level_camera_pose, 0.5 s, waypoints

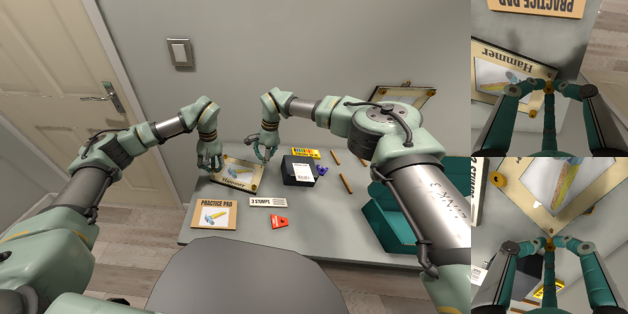R 122 447 482, 0 100 -1, 6 1 100, 14, tips 0 -14 146, 13 7 146, -13 8 146. L -90 453 431, 0 100 0, -85 0 -52, 14, tips 0 14 146, 14 -7 146, -13 -7 145. Base. Camera 523, 0 67 74, 100 0 0
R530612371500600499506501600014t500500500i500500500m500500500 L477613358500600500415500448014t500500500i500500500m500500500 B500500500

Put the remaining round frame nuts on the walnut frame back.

R531614371500600500505500600000t501508496i488494493m510495495 L477614359500600500415500447000t501493497i489505495m509505495
